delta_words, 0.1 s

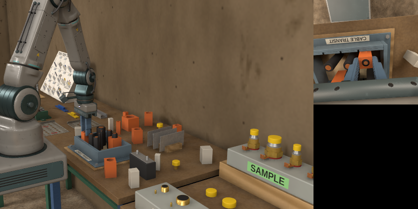R -278 541 1612, 0 100 0, -57 0 82, 29. Base. Camera 629, 0 26 97, 100 -1 0

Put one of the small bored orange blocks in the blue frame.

R down 15 near 1 tipaway 0 close 28 B500500500
